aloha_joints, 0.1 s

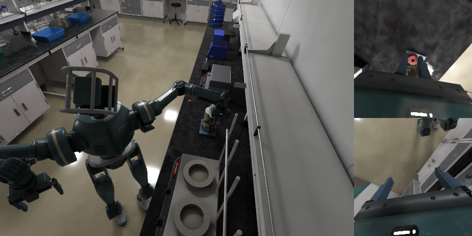R joints 6 114 27 126 -51 100 -135, 274 -314 343, 0 0 -100, 0 100 0, 110. L joints 77 114 -72 88 95 -96 119, 213 662 210, 1 0 -100, -60 -80 -1, 24. Torso joints 427. Base. Camera 784 -65 1070, -60 41 -69, 54 84 4
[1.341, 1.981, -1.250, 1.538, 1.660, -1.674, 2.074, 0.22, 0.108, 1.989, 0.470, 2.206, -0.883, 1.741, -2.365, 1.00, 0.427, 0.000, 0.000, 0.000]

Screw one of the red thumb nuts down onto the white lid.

[1.342, 2.080, -1.215, 1.527, 1.677, -1.720, 2.033, 0.01, 0.108, 1.989, 0.471, 2.206, -0.882, 1.741, -2.365, 1.00, 0.427, 0.000, 0.000, 0.000]
